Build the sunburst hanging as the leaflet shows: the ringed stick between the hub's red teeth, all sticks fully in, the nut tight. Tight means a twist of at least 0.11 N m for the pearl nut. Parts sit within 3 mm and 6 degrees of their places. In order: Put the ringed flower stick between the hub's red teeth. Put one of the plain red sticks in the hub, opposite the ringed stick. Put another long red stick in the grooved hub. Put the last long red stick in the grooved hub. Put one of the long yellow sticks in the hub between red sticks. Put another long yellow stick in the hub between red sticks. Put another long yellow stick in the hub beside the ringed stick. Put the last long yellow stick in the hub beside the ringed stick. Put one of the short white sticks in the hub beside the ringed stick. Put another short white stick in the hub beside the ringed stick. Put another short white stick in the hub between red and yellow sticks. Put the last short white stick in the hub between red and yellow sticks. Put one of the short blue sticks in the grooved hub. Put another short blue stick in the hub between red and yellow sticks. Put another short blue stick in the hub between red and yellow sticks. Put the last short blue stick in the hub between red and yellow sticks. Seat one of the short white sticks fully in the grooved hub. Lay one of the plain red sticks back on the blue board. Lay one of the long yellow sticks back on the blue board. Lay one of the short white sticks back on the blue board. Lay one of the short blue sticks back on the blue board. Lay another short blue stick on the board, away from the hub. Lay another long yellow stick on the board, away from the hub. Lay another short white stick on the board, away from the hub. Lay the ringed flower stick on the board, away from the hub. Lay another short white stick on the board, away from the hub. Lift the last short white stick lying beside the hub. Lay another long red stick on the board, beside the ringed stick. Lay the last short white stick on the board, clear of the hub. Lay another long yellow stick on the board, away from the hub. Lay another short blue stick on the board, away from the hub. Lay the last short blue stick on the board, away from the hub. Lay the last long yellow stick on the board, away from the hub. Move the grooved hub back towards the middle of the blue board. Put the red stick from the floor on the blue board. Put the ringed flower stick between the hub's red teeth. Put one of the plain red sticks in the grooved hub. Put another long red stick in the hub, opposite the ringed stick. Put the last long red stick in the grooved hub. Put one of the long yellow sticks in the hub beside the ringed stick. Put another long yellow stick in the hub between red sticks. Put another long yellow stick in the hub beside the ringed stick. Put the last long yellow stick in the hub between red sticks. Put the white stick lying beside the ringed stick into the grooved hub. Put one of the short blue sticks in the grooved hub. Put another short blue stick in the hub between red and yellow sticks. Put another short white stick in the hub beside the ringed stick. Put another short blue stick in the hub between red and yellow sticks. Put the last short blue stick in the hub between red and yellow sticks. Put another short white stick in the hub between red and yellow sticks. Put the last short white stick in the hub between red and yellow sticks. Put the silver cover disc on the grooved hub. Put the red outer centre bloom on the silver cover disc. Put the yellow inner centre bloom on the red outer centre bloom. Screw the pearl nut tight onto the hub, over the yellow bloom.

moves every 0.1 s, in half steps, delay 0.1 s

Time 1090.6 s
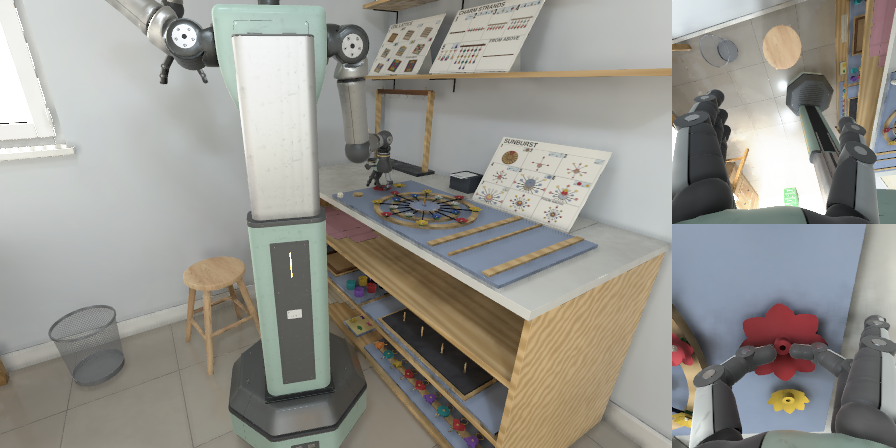C522 R555618654500600500451500587013t500483628i523590639m500513630r477589639e522561573 L356498611500600500598500519126t500576645i523426647m500426647r477426647e327424543

R509436484
R520438462499498502500i500497501r500495503
R531448438t500504499i500495503r500497502e539500453
R544466413i500494504
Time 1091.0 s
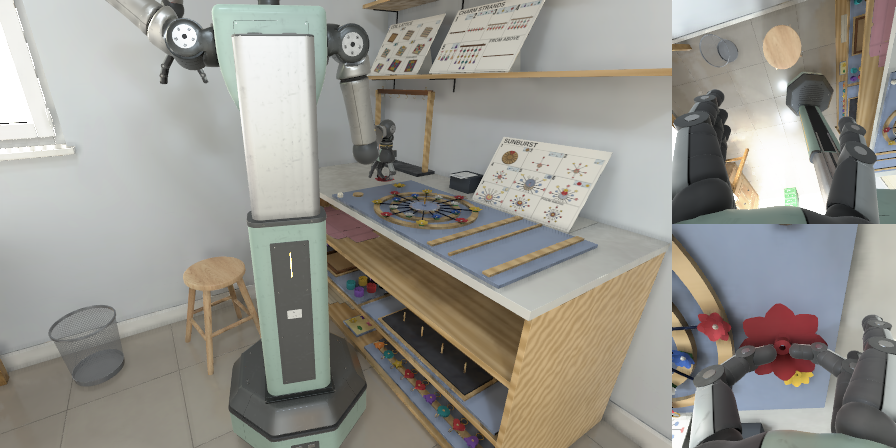C522 R559607646500600500450500587013t500483629i523587640m500513630r477584642e530561564 L356498611500600500598500519126t500576645i523426647m500426647r477426647e327424543

R551484396500498500500
R556494387
R557498385498498499500
R557500385498496499500i500501499
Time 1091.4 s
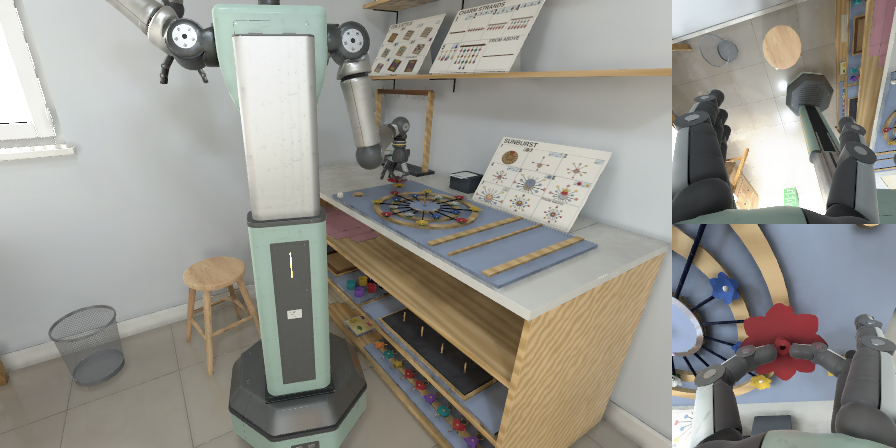C522 R570605623500600500449500586013t500483629i523583643m500513630r477583643e528562548 L356498611500600500598500519126t500576645i523426647m500426647r477426647e327424543

R557500385e478498446
R556500387498498499500e480496455
R555500391498498499500i500499500e477496466
R547500403e480498477
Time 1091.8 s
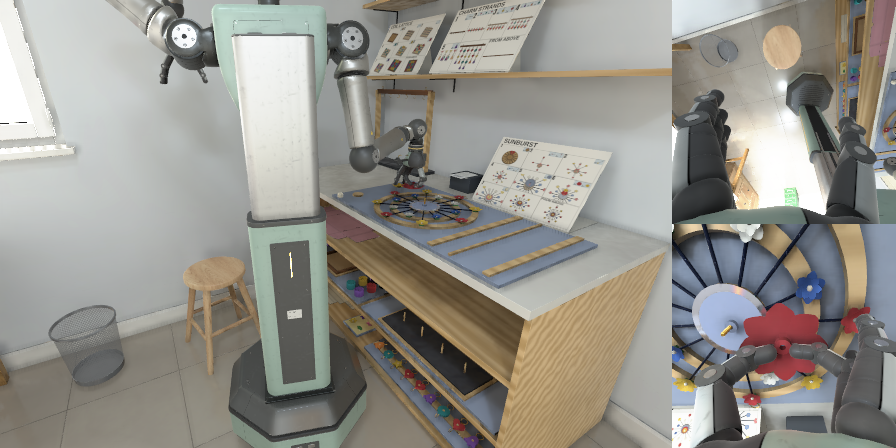C522 R582605598500600500447500585013t500483629i523584642m500513630r477583643e522562538 L356498611500600500598500519126t500576645i523426647m500426647r477426647e327424543

R538500421500498500500e486500485
R525500449e494500492
R514502473e499498498
R507514490e495500503
